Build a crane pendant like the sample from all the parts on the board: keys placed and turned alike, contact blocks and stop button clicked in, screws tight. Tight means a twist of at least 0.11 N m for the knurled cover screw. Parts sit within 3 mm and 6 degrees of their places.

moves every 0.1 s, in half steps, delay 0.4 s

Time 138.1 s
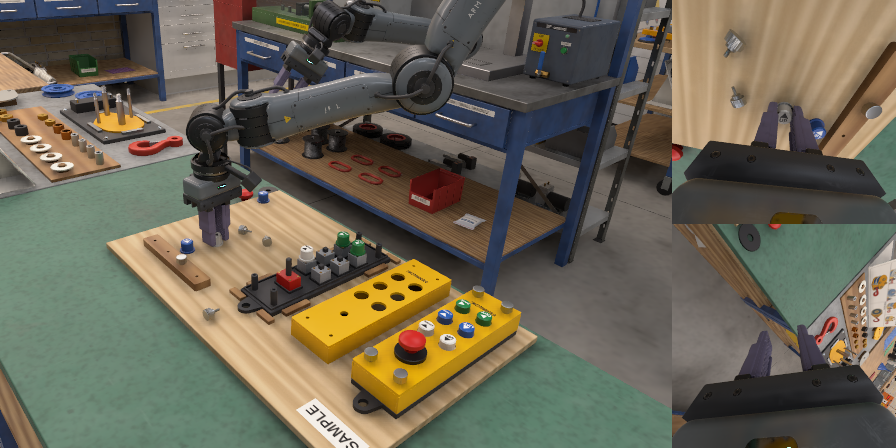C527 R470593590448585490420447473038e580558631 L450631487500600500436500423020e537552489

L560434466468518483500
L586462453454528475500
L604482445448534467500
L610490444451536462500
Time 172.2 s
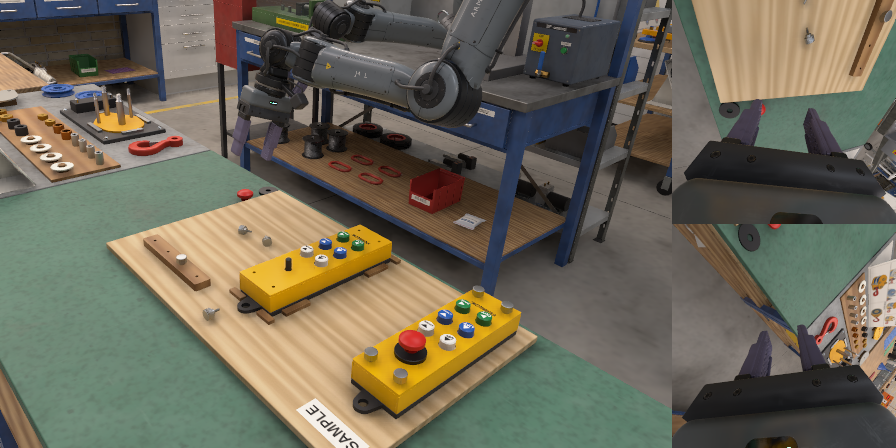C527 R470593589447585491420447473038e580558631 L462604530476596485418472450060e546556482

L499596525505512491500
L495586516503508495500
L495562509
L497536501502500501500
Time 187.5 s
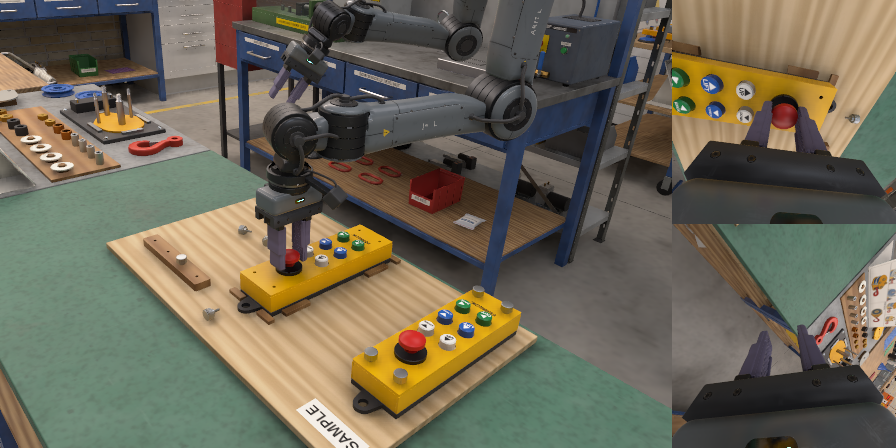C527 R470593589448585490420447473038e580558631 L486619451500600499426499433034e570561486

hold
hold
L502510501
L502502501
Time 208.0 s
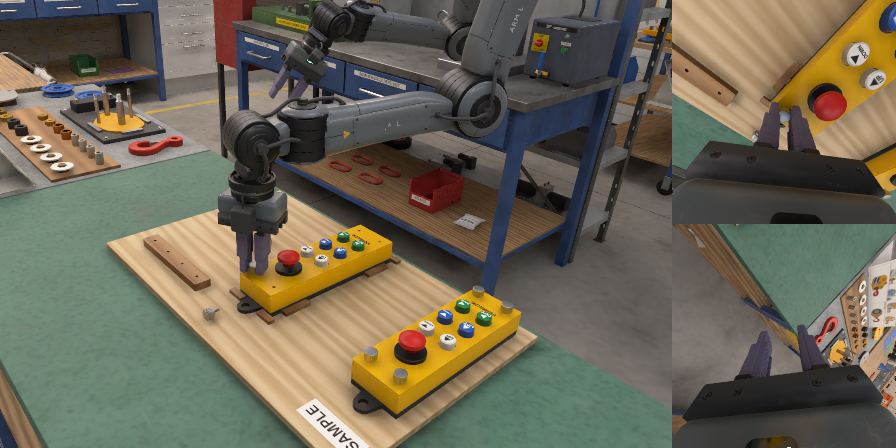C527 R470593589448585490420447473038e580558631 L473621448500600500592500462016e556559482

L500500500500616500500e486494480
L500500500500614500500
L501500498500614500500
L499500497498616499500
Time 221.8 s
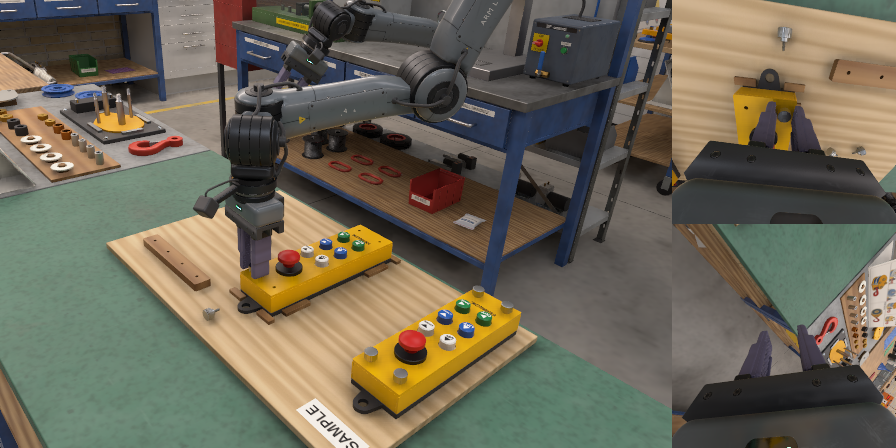C527 R470593589448585490420447473038e580558630 L473622448499600500438500579024e541554487

L500500500500508500500
L500500500500550500500
L500500500500594500500e542514481
L501500498500614500500
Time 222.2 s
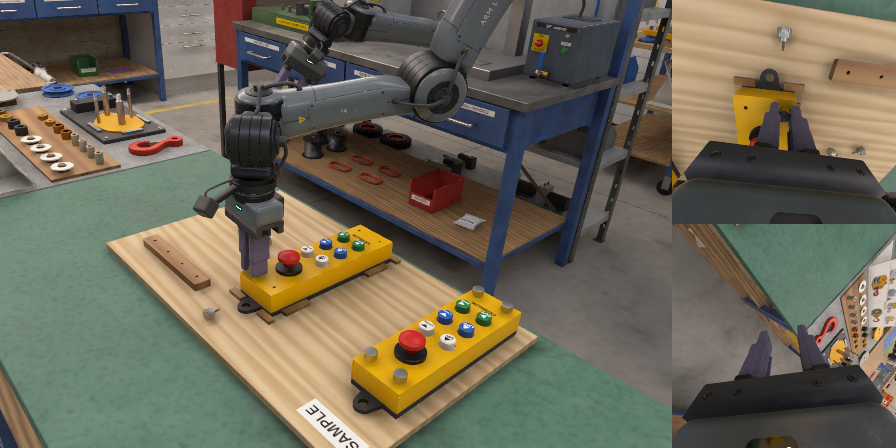C527 R470593590448585490420447473038e580558630 L473622448499600500438500579016e541554487

L501500498500616500500
L500500500499616502500
L500500500499618502500
L500500500500616500500
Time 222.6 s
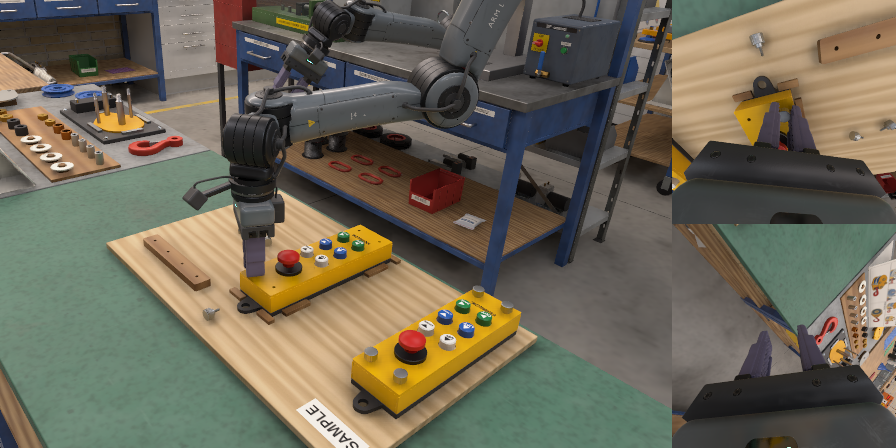C527 R470593589448585490419447473038e580558630 L473622448500600500483500598016e545556485

L500500500500616500500
L501500498499618502500
L501500498499618502500
L500500500499616502500
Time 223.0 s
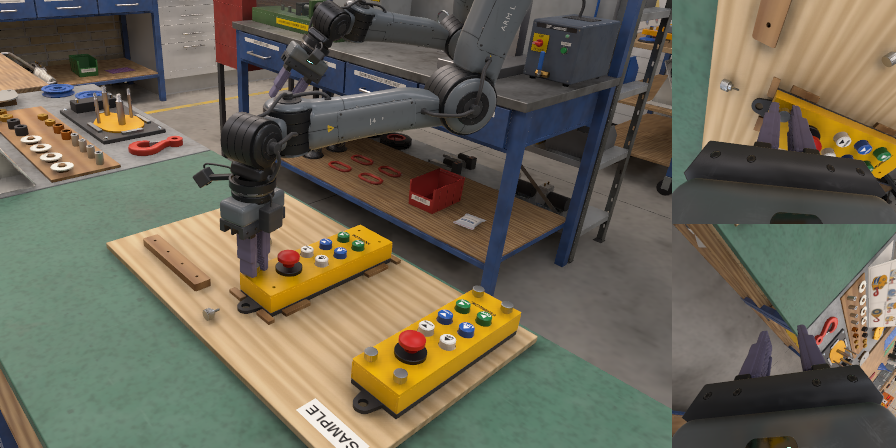C527 R470594589448585490419447473038e580558630 L473622448500600500574500567016e553558483

L500500500500616500500
L500500500500616500500
L500500500499614502500
L500500500499614502500
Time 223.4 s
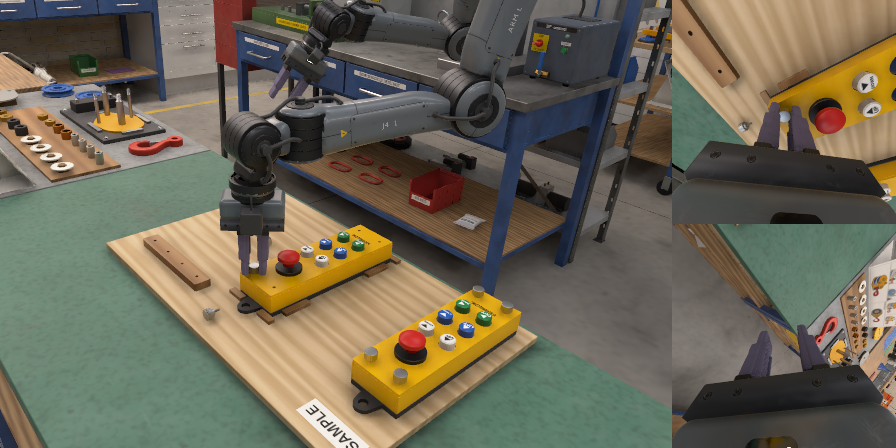C527 R470593589448585490420447473038e580558631 L473622448500600500599500484016e556559482

L501500498500616500500
L500500500498616499500
L500500500498616499500
L500500500500616500500e483492474
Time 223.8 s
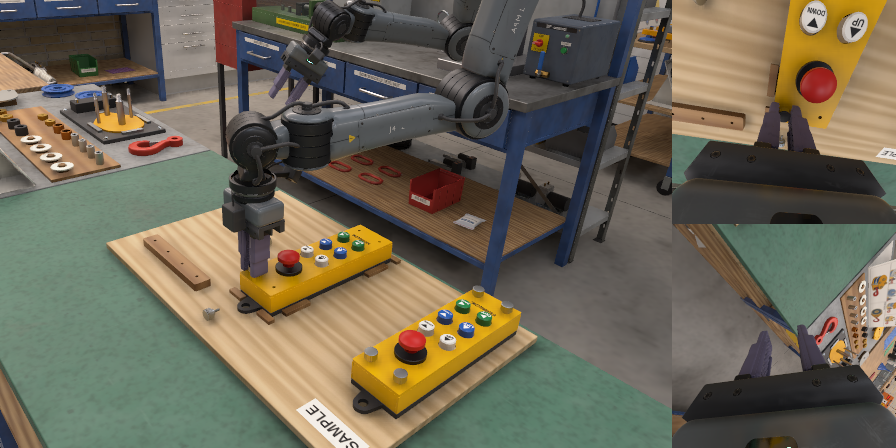C527 R470593589448585490420447473038e580558631 L473622448499600500549501413016e557559480

L501500498500614500500
L499500497500614500500
L498500499500616500500
L498500499499616502500
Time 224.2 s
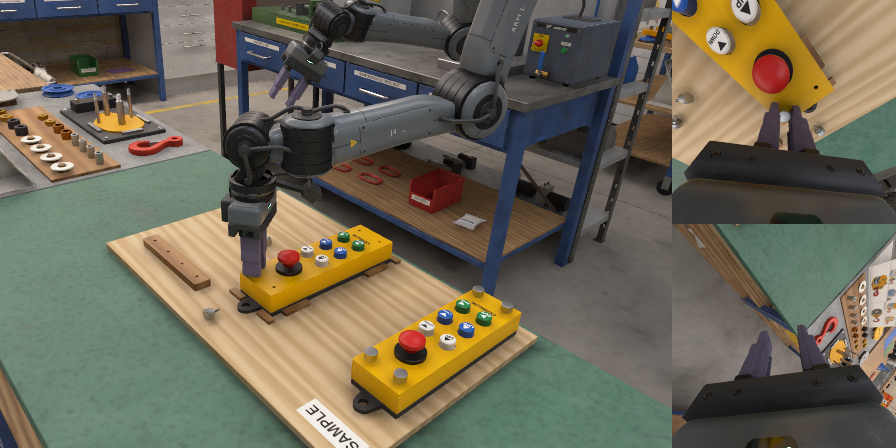C527 R470593590448585490420447473038e580558631 L473622448500600500462500408016e554558476

L500500500499614502500e490490466
L500500500500616500500e494494483
L500500500500616500500e499498495
L500500500499616502500e503500499
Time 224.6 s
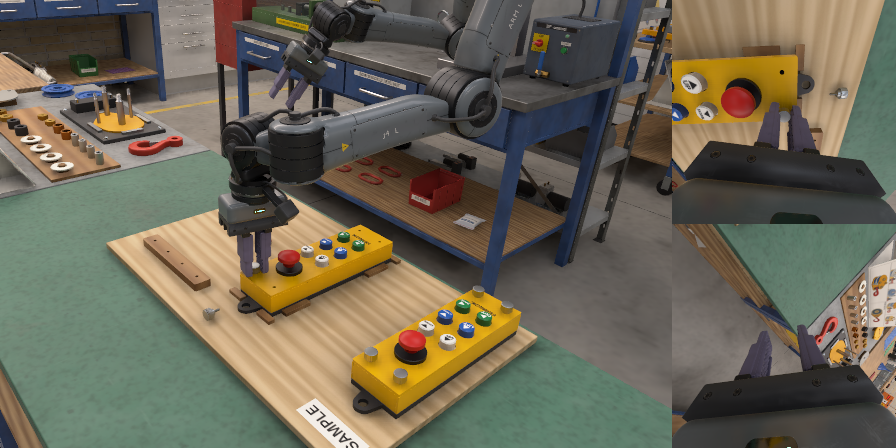C527 R470594589448585490420447473038e580558631 L473622448500600500408500461016e551556471

L500500500499614502500e503502499
L500500500500604500500e501500498
L500500500500588500500e500500500
L500500500500564500500e502502501
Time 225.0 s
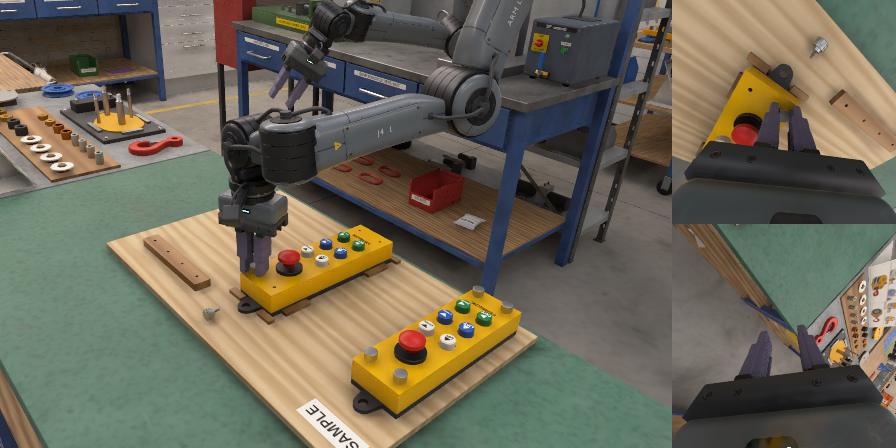C527 R470593589448585490420447473038e580558631 L473622448500600501412500547017e549554467

L500500500500542500500e502502501
L500500500500520500500
hold
hold
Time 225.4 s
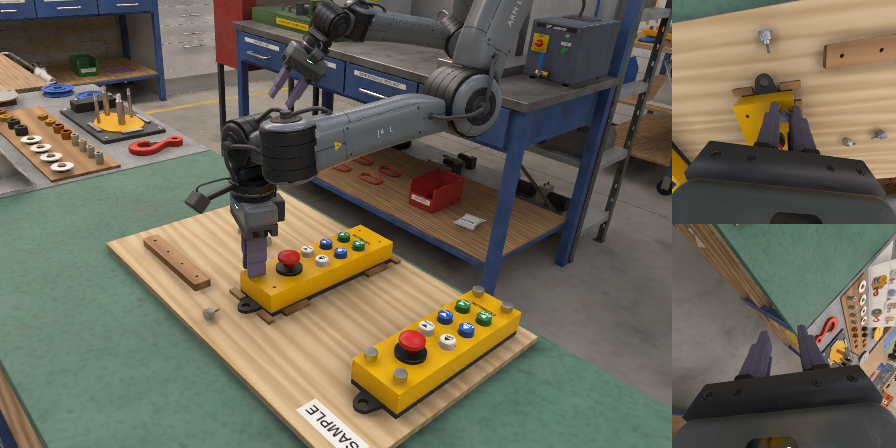C527 R470594589448585490420447473038e580558631 L473622448500600500465499594017e549554467

L501500498500502500510
hold
hold
hold
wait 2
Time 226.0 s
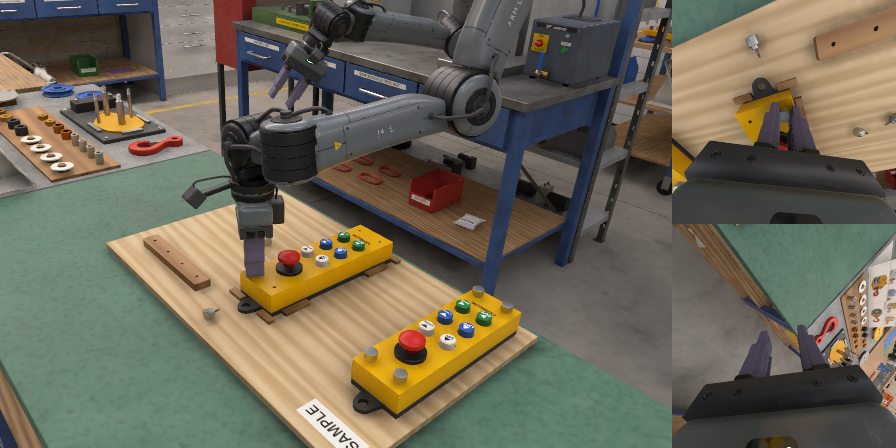C527 R470593590448585490420447473038e580558631 L473622448500600500478499598016e549554467

L499490502500500500494
L497472501e491508539
L491472492500490500500e486504536
L479486476500472500500e481494500
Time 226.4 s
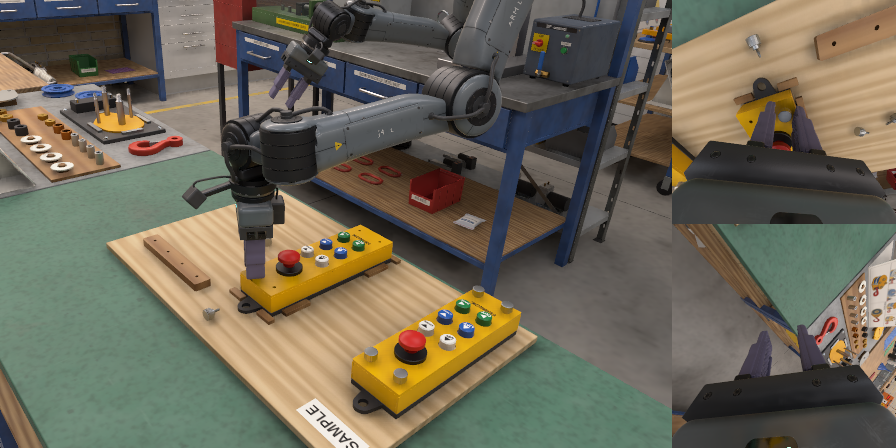C527 R470594589448585490420447473038e580558631 L473622447500600500479500598026e549554467

L469494458500456500500
L466498455501442498500
L469510463501444498500
L473530468500458500500
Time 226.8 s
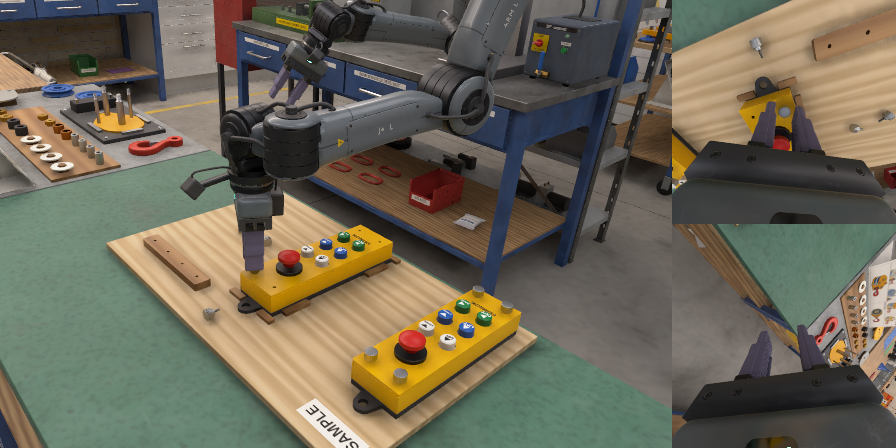C527 R470593590448585491420447473038e580558631 L472618447500600501476499597020e547555472

L481542473500474500500
L490538485500488500500
L496526495
hold
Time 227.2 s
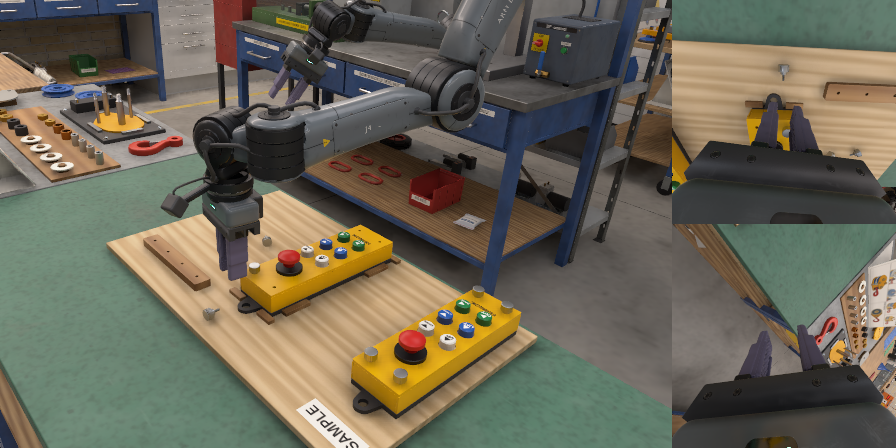C527 R470593589448585490420447473038e580558631 L465618438501600501441499580020e542551466

hold
hold
hold
hold
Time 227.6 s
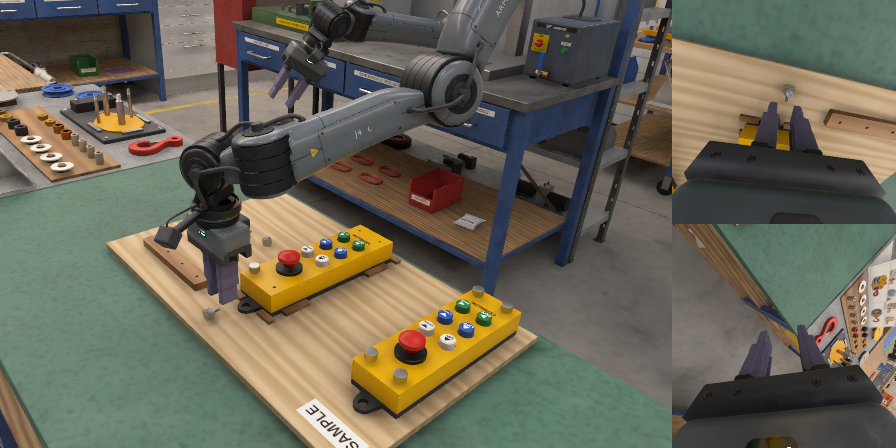C527 R470593589448585490420447473038e580558631 L462626434501600502431499572020e540548460

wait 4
L499500502
hold
L499500502
hold
hold
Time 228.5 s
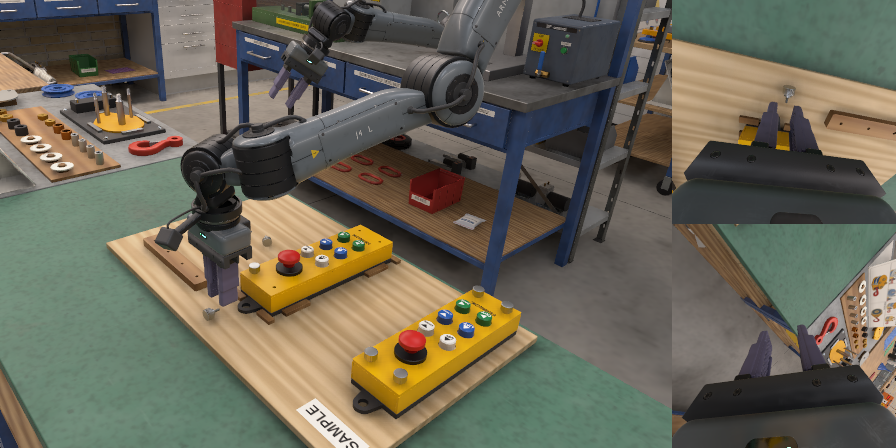C527 R470593589448585490420447473038e580558631 L462626434501600502431499572020e540549460

L497514501498500499500
L497528501
L497530501
L500524500499500502480
L500514500
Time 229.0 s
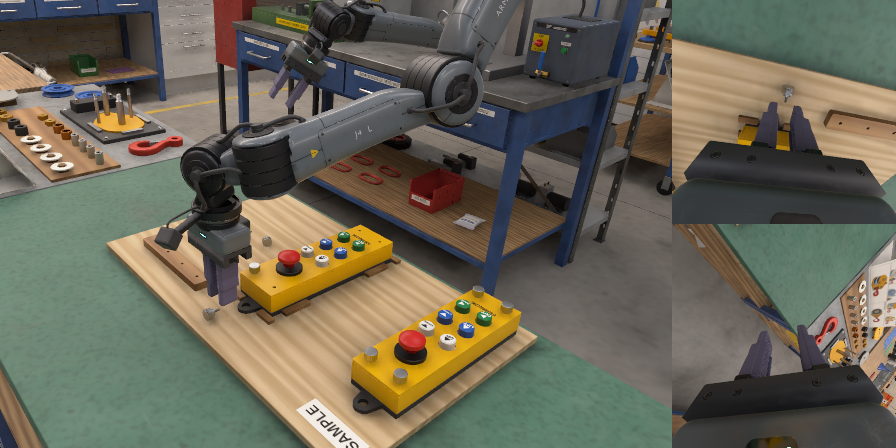C527 R470593589448585490420447473038e580558631 L462626435501600501431500572020e540549460

hold
hold
hold
hold
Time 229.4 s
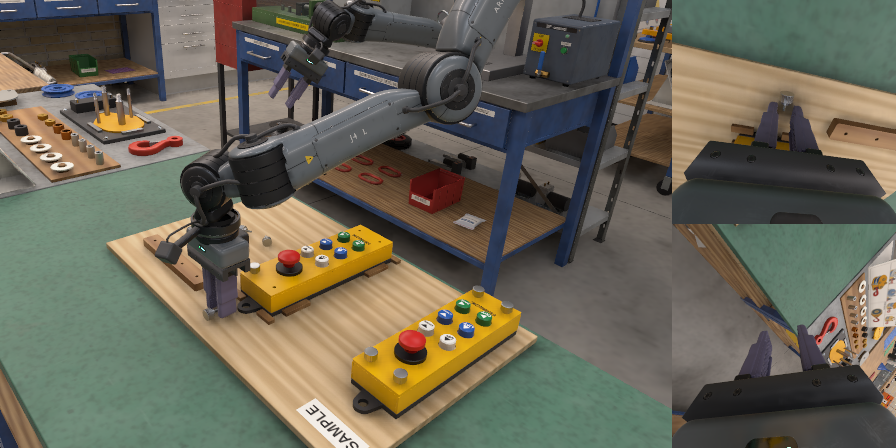C527 R470593589448585490420447473038e580558631 L462632435501600500431500573020e539547458

hold
L500500500e496494491
Le492486479
Le487480474
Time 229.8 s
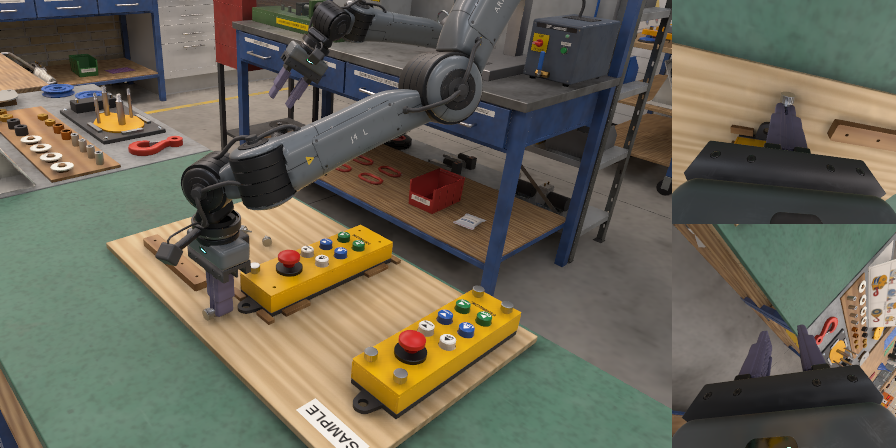C527 R470593589448585490420447473038e580558631 L462632435501600500431500572002e539547458

Le486478473
Le484478472
Le483478474
Le484476476
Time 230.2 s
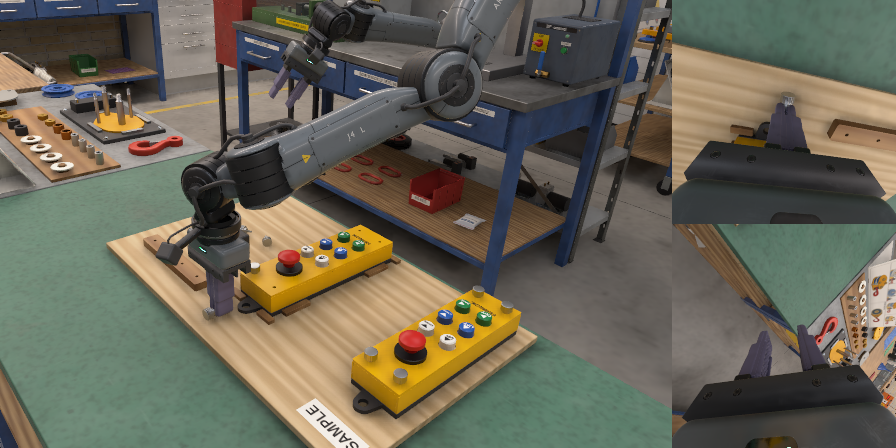C527 R470593589448585490420447473038e580558631 L462632435500600500431500573002e538546456

Le483476478
Le483476478
Le483476481
Le483476485
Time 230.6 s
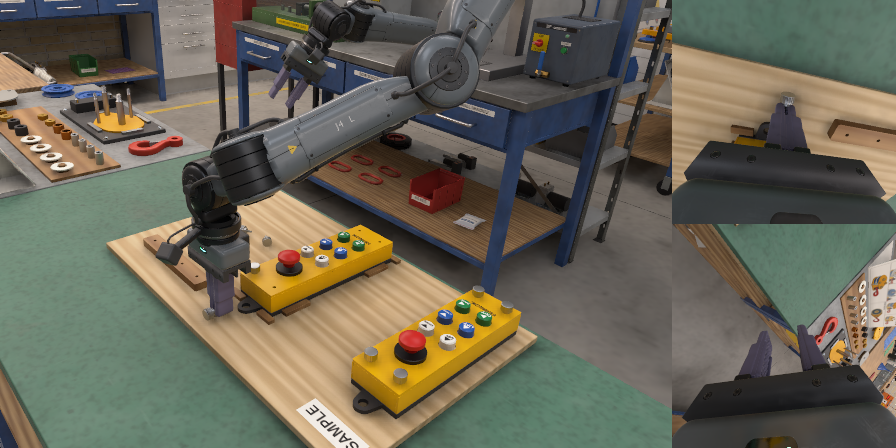C527 R470593589448585490420447473038e580558631 L462632435500600500431500572002e535541450

Le483478485
Le485478486
Le484478488
Le483478490
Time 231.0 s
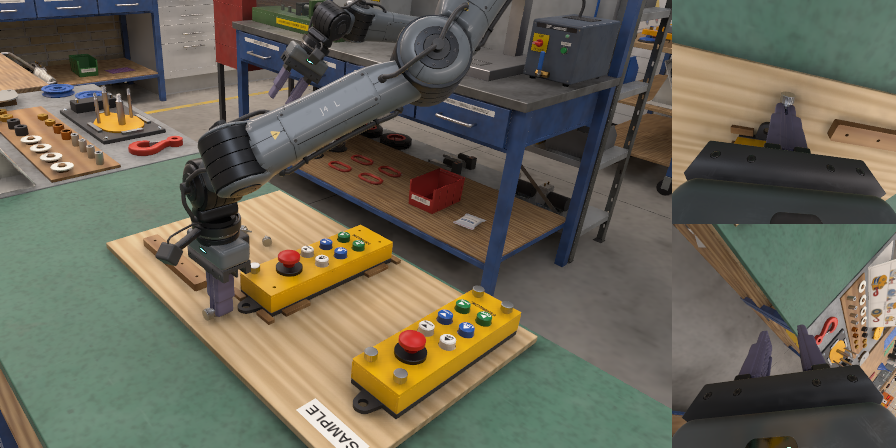C527 R470593589448585490420447473038e580558631 L462632435501600500431500572002e532536445

Le485480491
Le486480492
Le486480492
Le486480492
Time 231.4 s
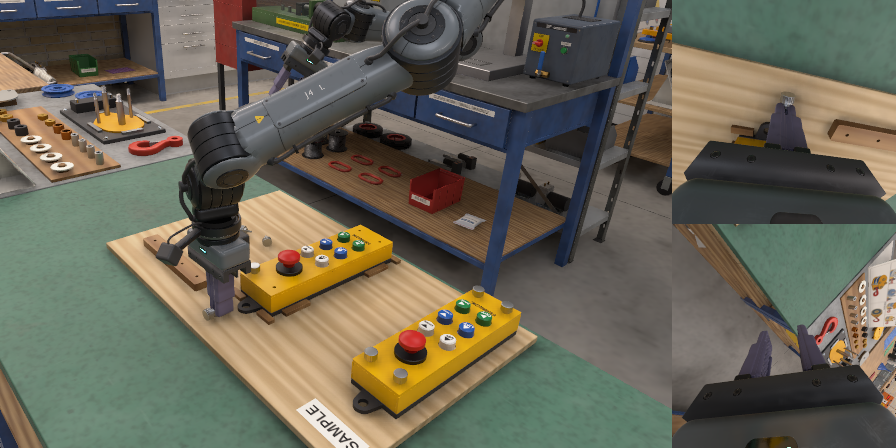C527 R470593589448585490420447473038e580558631 L462632435501600500431500572002e528531442

Le485480494
Le487480495
Le487482495
Le487482495
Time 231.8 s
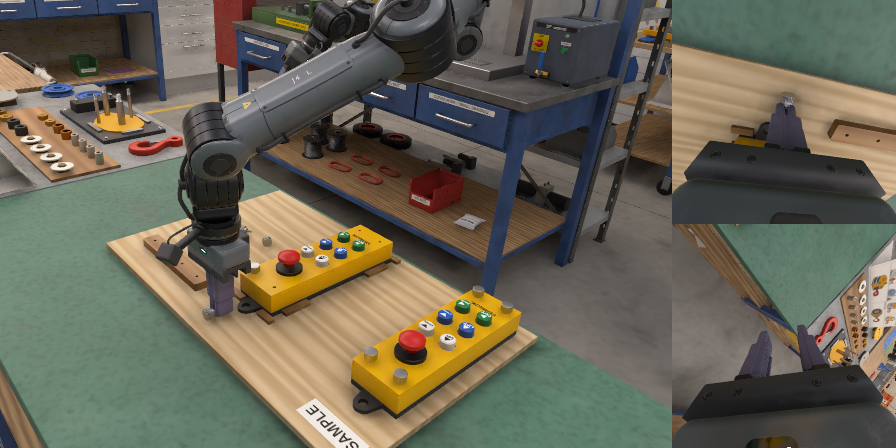C527 R470594589448585490420447473038e580558631 L462632435500600500431500572002e525526440

L500492500e490478489
L500468500
L499450506496492502500
L494458529487470513500
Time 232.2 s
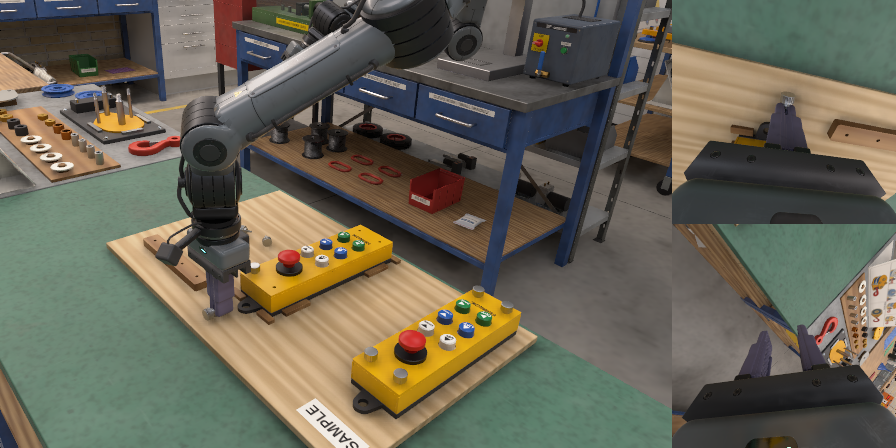C527 R470594589448585490420447473038e580558631 L462632435501600500431500572002e522522438

L492472556478448526500
L492474572477438535500
R500498500500496500500 L489470575480436542500
R499496495502480501500 L486470571481434547500
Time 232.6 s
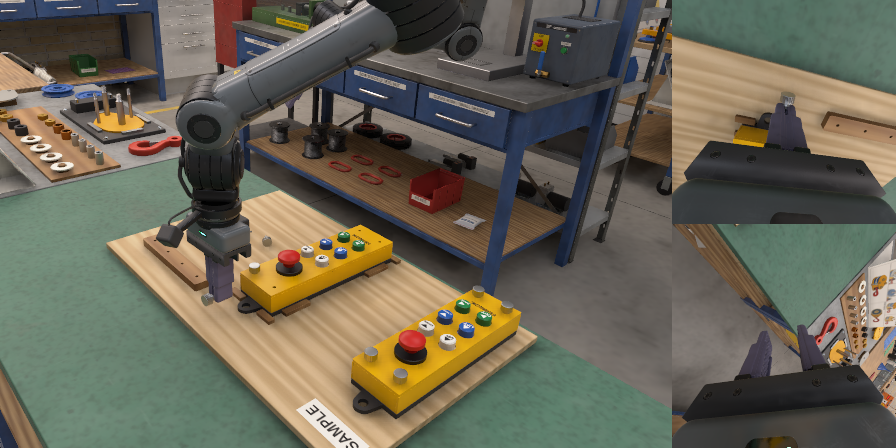C527 R470593589448585490420447473038e580558631 L461625436498600497427500568002e524516433

R499494490503462502500 L488470572484436551500
R499490486505444508500 L489470577491440555500
R500486481506432510500e465500481 L489470577498442555500
R500486481504428514500 L493472579518444548500
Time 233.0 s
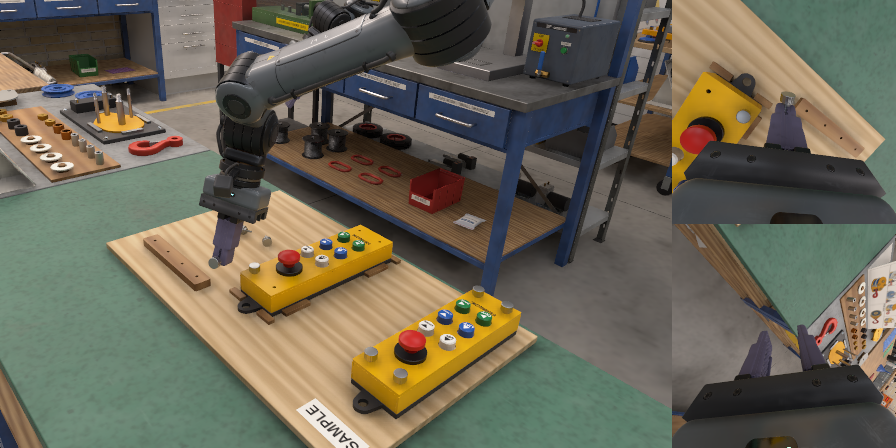C527 R470593589448585489421447470038e580558630 L459618451477594475406484529002e531519429

R496484484502426520500 L491472585540450542500
R498484480504428528500 L495476588557454534500
R499484483507432535500 L495478590571454526500e535526504
R497484485515436541500 L497476591577454520500
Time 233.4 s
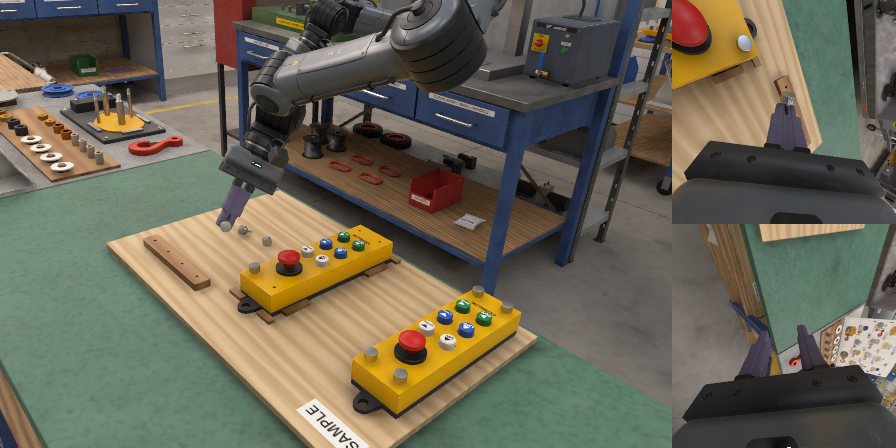C527 R470591586452582469445444437038e576559623 L457612468458580457416448486002e532528435

R492482486522440553500 L494474592577454515500
R494482487526442557500 L494476592577454511500
R495482488530446559500 L496474593576454505500e541542536
R493482489532448563500 L494470592577454499500e539544544
